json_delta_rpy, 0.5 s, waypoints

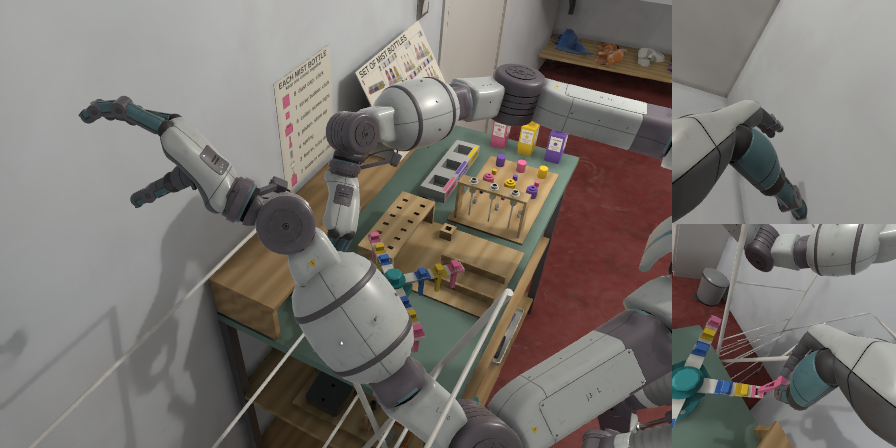R 724 355 320, 21 10 -97, -42 91 0, 5, tips 21 41 153, 23 78 154, 9 56 79. L 866 667 701, 91 37 -18, -20 0 -98, 119, tips 21 14 152, 30 -130 154, 6 -130 154. Camera 232 1080 1158, 42 -63 -65, -85 -53 -4

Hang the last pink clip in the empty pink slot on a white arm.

{"right": {"position": {"x": -1.3, "y": 26.5, "z": -18.5}, "rotation": {"roll": 0.3, "pitch": -0.4, "yaw": 21.1}, "grip": 0.00, "thumb": {"thumb_x": 0.9, "thumb_y": 8.9, "thumb_z": -2.6}, "index": {"index_x": 0.9, "index_y": -8.3, "index_z": -2.1}, "middle": {"middle_x": 0.0, "middle_y": 0.0, "middle_z": -0.1}}, "left": {"position": {"x": -0.2, "y": 0.2, "z": 0.4}, "rotation": {"roll": 0.0, "pitch": -0.1, "yaw": -0.1}, "thumb": {"thumb_x": 0.0, "thumb_y": -0.1, "thumb_z": 0.0}, "index": {"index_x": 0.0, "index_y": 0.1, "index_z": 0.0}, "middle": {"middle_x": 0.0, "middle_y": 0.1, "middle_z": 0.0}}}
